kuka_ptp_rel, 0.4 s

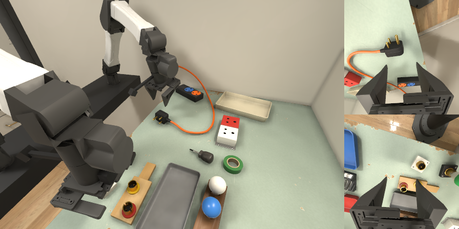R joints 1 26 93 59 91 -3, 399 -302 101, 1 -2 -100, -6 100 -2, 75. L joints 27 32 83 69 108 92, 414 131 103, 8 31 -95, -90 43 6, 75. Camera 659 -426 466, -26 77 -59, 95 29 -3

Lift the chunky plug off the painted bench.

L: PTP_REL {A1 3.21, A2 3.92, A3 -2.47, A4 -0.83, A5 2.03, A6 9.80}
